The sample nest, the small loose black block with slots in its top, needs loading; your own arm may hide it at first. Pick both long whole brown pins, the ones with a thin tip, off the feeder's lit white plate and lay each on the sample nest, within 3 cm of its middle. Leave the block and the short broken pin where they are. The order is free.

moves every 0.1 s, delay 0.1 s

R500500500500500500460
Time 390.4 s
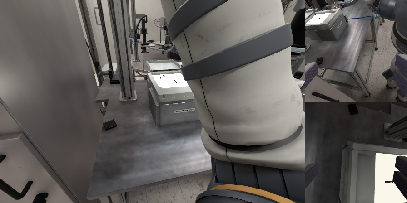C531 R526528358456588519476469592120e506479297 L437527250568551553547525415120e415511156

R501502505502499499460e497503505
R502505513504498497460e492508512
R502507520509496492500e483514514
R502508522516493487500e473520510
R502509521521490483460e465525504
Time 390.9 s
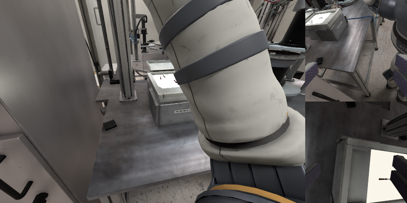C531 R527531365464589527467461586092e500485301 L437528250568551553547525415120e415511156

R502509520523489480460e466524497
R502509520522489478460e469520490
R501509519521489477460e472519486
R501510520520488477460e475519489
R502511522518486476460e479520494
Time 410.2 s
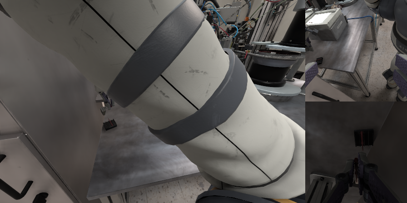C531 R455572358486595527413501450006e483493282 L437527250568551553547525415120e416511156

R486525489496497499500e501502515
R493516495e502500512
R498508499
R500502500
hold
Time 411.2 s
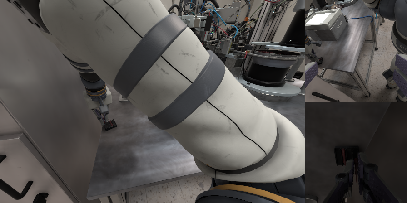C531 R449587352487597520416500445006e482495289 L437528250568551553547525415120e415511156

R502514500
R501511500
R500508500
R500505500500500500510
R500502500500500500507
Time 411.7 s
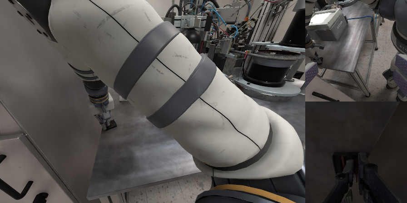C531 R449593352487597520416500445006e481497292 L437527250568551553547525415120e415511156

hold
hold
hold
hold
hold
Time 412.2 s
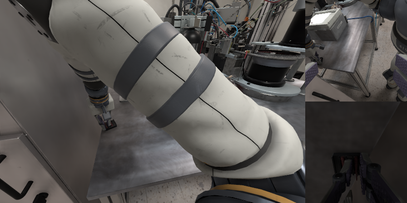C531 R449593352487597520416500445013e481498292 L437527250568551553547525415120e415511156

hold
R500491500
R500480500500501501537
R501465500501502504500
R501456500501502507500
R501453499501502509500
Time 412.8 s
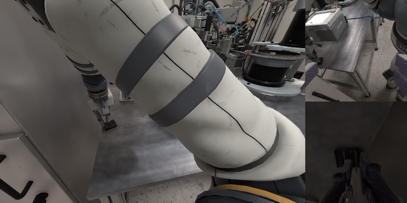C531 R449585352485597521416498446013e484494289 L437527250568551552547525415120e415511156

R501458500501502508500e519481487
R501468500501501505500e512488488
R500478500500501503500e503496489
R499488500
R499496500500500500500
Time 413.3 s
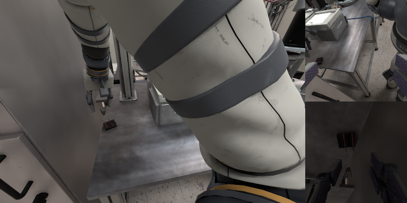C531 R450566352475594523415489449050e492485283 L437527250568551552547525415120e415511156

hold
hold
hold
hold
hold
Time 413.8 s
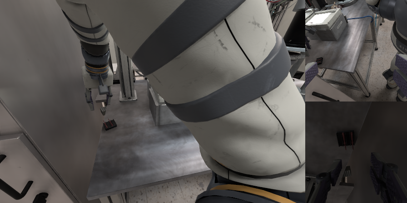C531 R450565352475594523415489449050e491485282 L437527250568551552547525415120e415511156

hold
hold
hold
hold
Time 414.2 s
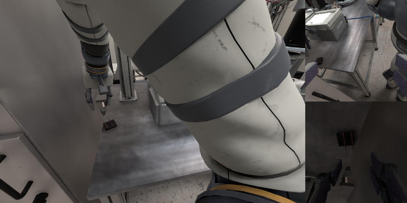C531 R450565352475594523415489449050e491485282 L437527250568551553547525415120e415511156

hold
hold
hold
hold
hold
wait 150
done
